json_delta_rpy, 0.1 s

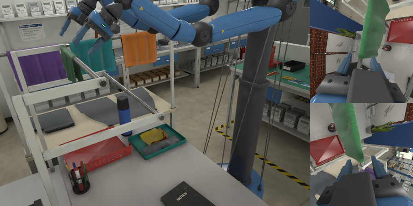R 859 -223 674, 64 1 -77, 77 0 64, 60. L 851 -20 670, 70 -25 -67, -69 -1 -72, 57. Base. Camera 1033 823 834, -43 -78 -45, -86 50 -5

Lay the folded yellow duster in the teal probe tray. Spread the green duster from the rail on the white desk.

{"right": {"position": {"x": 3.2, "y": -0.5, "z": -4.2}, "rotation": {"roll": 0.0, "pitch": 0.1, "yaw": 0.2}, "grip": 0.60}, "left": {"position": {"x": 3.0, "y": -1.5, "z": -3.4}}}
